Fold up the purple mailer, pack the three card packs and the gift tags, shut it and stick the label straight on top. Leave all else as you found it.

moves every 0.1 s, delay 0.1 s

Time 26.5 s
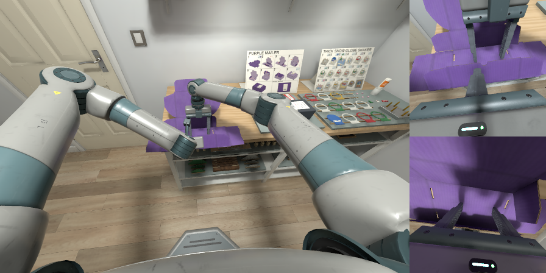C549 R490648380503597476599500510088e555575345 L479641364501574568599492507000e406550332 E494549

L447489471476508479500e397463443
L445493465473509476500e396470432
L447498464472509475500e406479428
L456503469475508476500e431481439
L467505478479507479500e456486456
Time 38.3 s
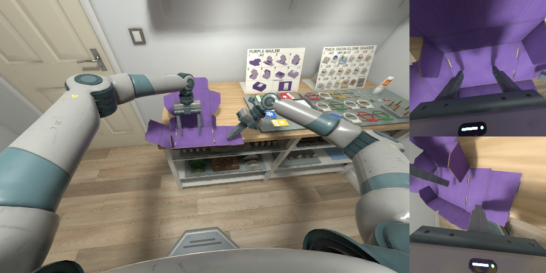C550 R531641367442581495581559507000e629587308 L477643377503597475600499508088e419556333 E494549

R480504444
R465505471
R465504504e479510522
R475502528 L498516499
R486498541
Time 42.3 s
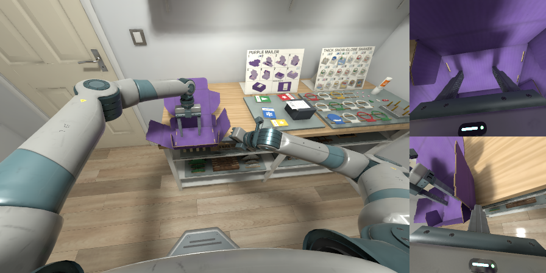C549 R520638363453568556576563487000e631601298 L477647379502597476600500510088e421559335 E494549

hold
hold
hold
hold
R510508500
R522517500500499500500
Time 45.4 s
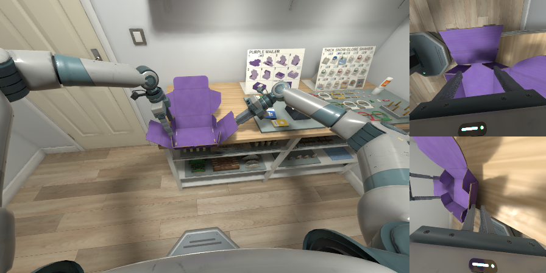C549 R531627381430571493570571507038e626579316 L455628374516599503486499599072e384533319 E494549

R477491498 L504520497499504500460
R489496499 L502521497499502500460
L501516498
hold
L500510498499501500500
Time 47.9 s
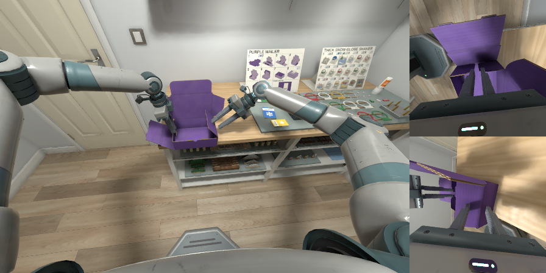C549 R509628378432573493573568506048e614579325 L457632374516599502490500599018e385535321 E494549

R491519499506500444500
R496524501506500447500
R501530502506500456500
R507533502504501471500
R513532502
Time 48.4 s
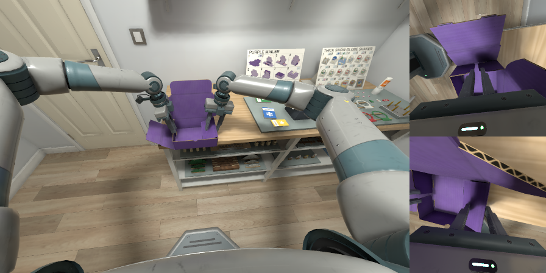C549 R507636378486599498599514509048e591565340 L457632374516599502490499600018e386535321 E494549

R516523502
R515512501500500498460
R510504501500500499460
R505500500500500499463
R503501500500500499500
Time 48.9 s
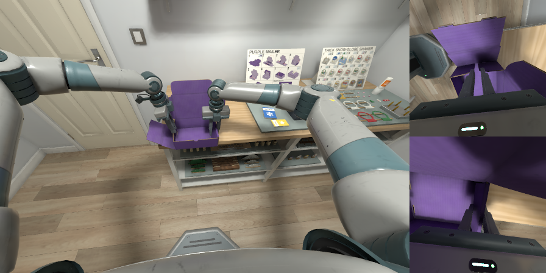C549 R511644378499600500600501509022e587566341 L457632374516599502490499600018e385535321 E494549

R498501500500500499540
R498501500500500500540
R499500500500500500536
hold
hold
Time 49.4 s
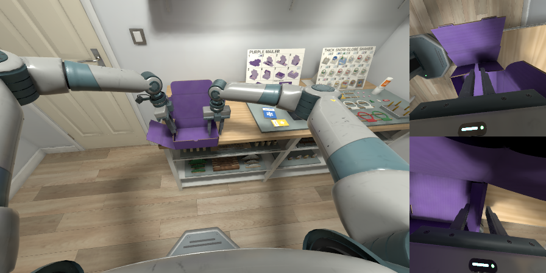C549 R511644378500600500600500509060e587566341 L457632374516599502490500600018e386535320 E494549

hold
R501499499500497499500
R503496496501479497500e497492502
R505491494502458493500e495486503
R503485498507443486500e486478506
R501480506513439478500e474472509
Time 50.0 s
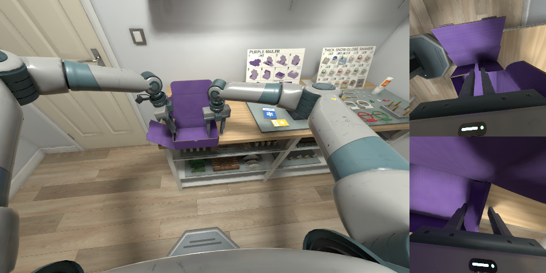C549 R512643378502600501597498526063e587564341 L457632374516599502490500600018e385535320 E494549

R498475513524445469500e463465511
R497473516534454465500 Le504504503
R498476512538459471500
R499482506534462480500
R500493501522470489500
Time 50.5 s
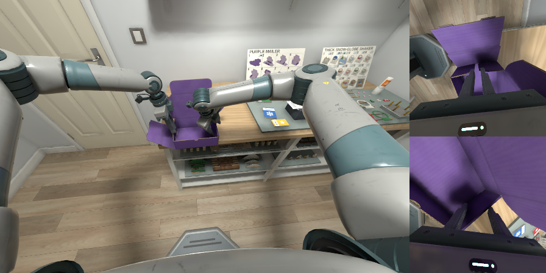C549 R512634382526584547543446573063e575550345 L457632374516599502490500599018e386535321 E494549

R500503498511479494500
R500512496504486496500
R500517496501489496500
R500517498500492498500
R501520499
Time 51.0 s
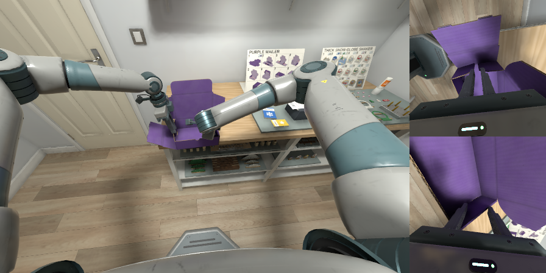C549 R511634382517574565521432571063e577551345 L457632374516599502490500600019e386535321 E494549

R501520499498497499500
R502519499497498499497
R502519499496498499508
hold
hold
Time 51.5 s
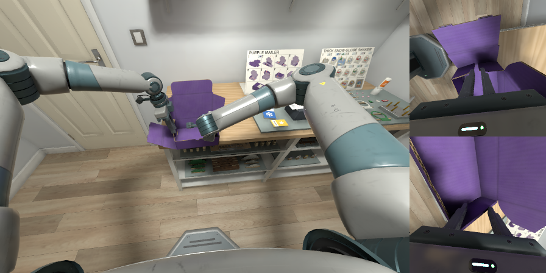C549 R511635383517572568519430569063e577553346 L457632375516599502490499599019e386535322 E494549

hold
hold
hold
R499504504495500500500 L500492499499499500500
R497492508494504500510 L500476499500499500500
R499486505488514503504 L498466499504506498500
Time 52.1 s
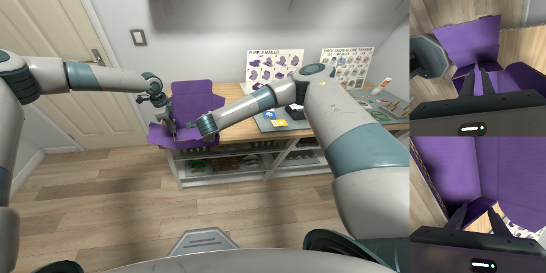C549 R511635383517572567519431570063e576552345 L457632374516599502489500599020e386534321 E494549

R502485497481526507500e492488501 L494461498510515495496
R503489485473537514500 L484467494516525492500
R500498481467542521495 L474474493520532490495e446507463
R498506485469541523500 L464483493521536489500e438518455
R499510491476537522495 L458488494522537488497e438525450
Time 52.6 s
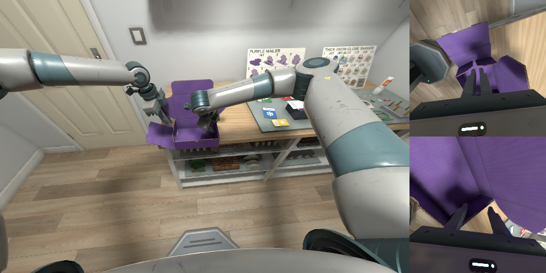C549 R511631380524591534556459572062e577551344 L452619372526596513514483598011e370532308 E494549

R501511494482533519500 L456493494522538488500
R503517494486532518494 L456495493523538488494
R505525497488539517500 L458499494523538489500
R508534501490546517477 L462503495522537489500
R506537501491540513500e514532494 L464509497522537489500e475556466
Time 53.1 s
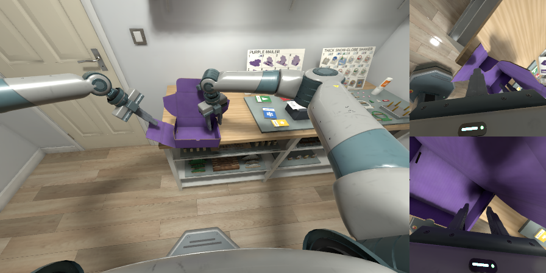C549 R512631382508599508591489540039e585558343 L435616371550584520553452569000e349546289 E494549

R505527503495526508477 L465514497522538489500e483562471
L464516494523538488500e491560479
L465520491523537489500
L479532494518528491500
R501499499500500500497 L499543498
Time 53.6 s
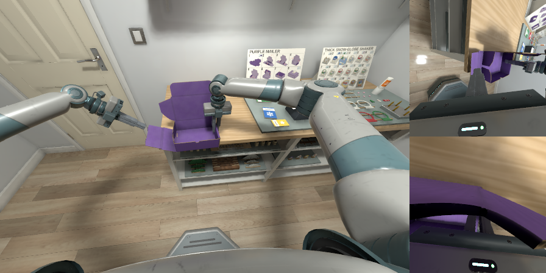C549 R513640380500600500599500513009e588563341 L421623368571570512567428520000e345567280 E494549

R501500500 L522537502
L539520505
L542498505501501502500
R498499498 L541487503500501503524e511491520
L533483504500500505500e510486520
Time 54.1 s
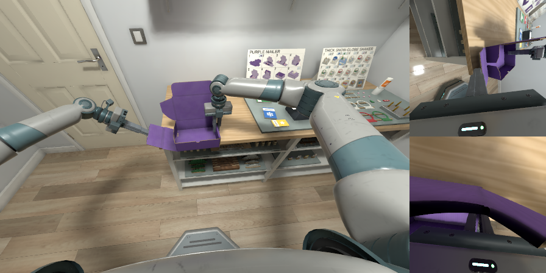C549 R513640381500600500599500513009e587563341 L429632369574567509566426509000e349573285 E494549

L526482503499500505536
L529484502499500506500
L534485503499500505500
L539487504500500504500
L542491505
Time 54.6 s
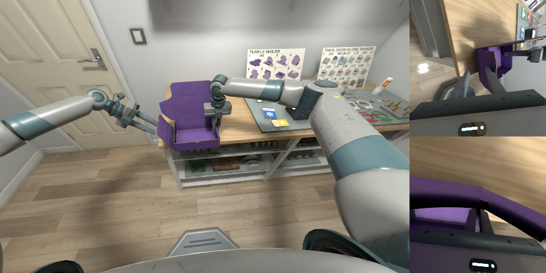C549 R513640380500600500599500513009e587563341 L441626371569572509571431509049e353567292 E494549

L540495504501500499500
L537498504501500495500e514506515
L534506503501500494500
L531514502
L527518501498500510500
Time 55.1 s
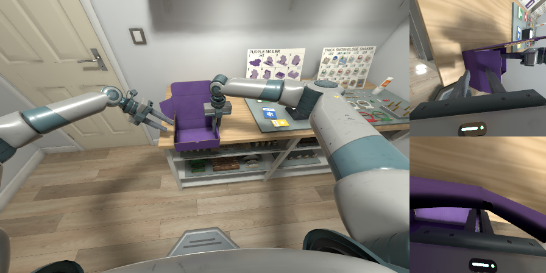C549 R513641380500600500599500513009e587563341 L455625373571570509569428509048e358569298 E494549

L522516500496500527500
L516516500494501544500
R500499499500500501500e497501501 L511517500493501554500e580435567
Re497502501 L505522501494500554500
L501528501495500547500
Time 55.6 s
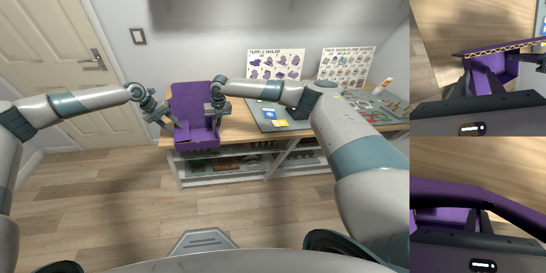C549 R513641380501600500599499513009e587563341 L463632373544590504589456512049e372557313 E494549

L495533501497499533500
L488533499498500519500
L484526498
L483515497500500503460
R499499499 L489505497500500501460
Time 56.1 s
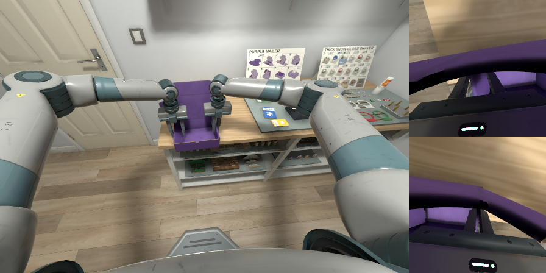C550 R512640380500600500599500513009e587563341 L460643373501600500599499513049e393550325 E494549

L494500498500500501463
hold
hold
hold
L501501499500500500540
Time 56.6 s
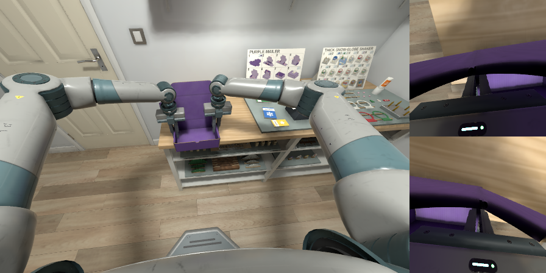C549 R512640380500600500599500513009e587563341 L458644373500600500599500513009e392550325 E494549

L501501499501500500540
L501501500501500500540
L500498500501500500515
L500498499
hold
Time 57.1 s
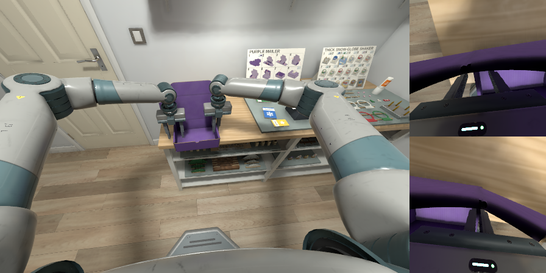C549 R512640380500600500599500513009e587563341 L458644373500600500599500513062e392550325 E494549

L500499499500501500500
L499496496500516502500
L497492493500536505500e505493502
L497485495503554513500e515483506
L498480502506561522500e528474510
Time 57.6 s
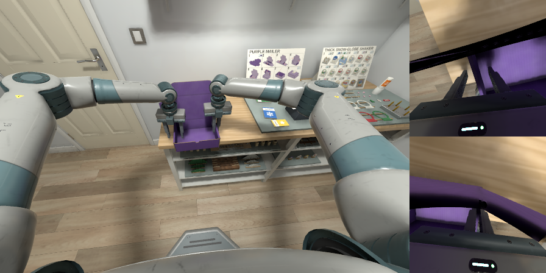C550 R512640380500600500599500513009e587563341 L458643372496600501599504485062e393548325 E494549

L499476510514557533500e544466514
L500473515523548541500e556461515
L500475513530542538500e553466512
L501479508530539530500
L501489502522532519500
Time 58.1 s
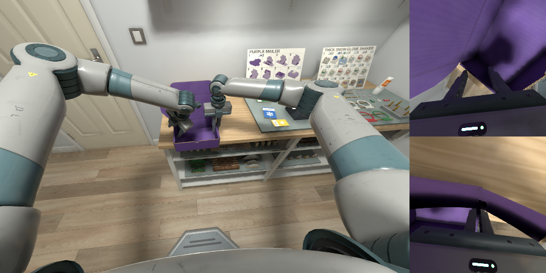C549 R512640380500600500599500513009e587563341 L457635376465586537561551439063e407537329 E494549

L499498499513523510500
L498508498505515505500
L497512498501509502500
L497517498500506501500
L497521498499504501500
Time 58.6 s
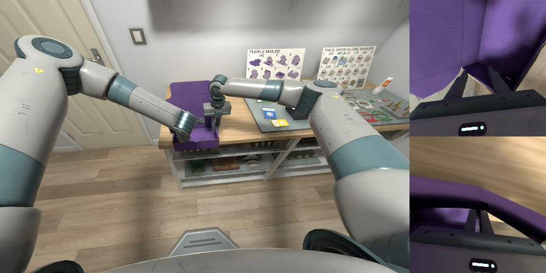C549 R512640380500600499599500513009e586563341 L458634377470574560535567435063e410534330 E494549

L496521498e496522502
L496520498
hold
hold
L496518498494500499500
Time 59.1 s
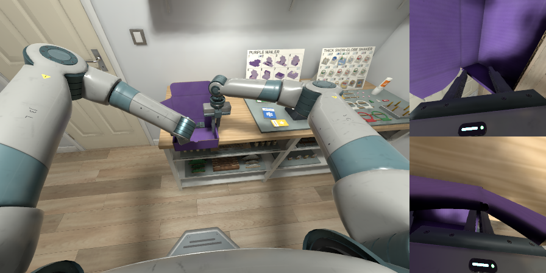C549 R511641381500600499599500512009e586563342 L458635378470571564533571437065e410538331 E494549

L496518498493500499507
hold
L496518498493500498500
hold
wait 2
L500495500490494496500
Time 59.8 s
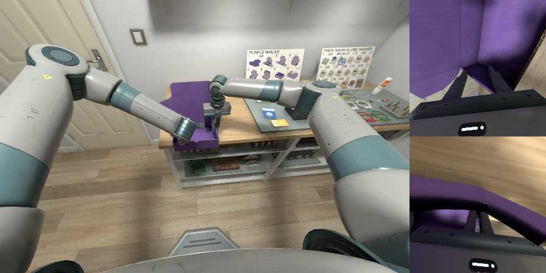C549 R512641381500600499599500512009e586563342 L458635378469570565532572438065e411538332 E494549

L503474502487488494510
L500458501481480490505
L495446498479476486500
L487446492479478483500e468469483
R500498498 L477449490481482482494
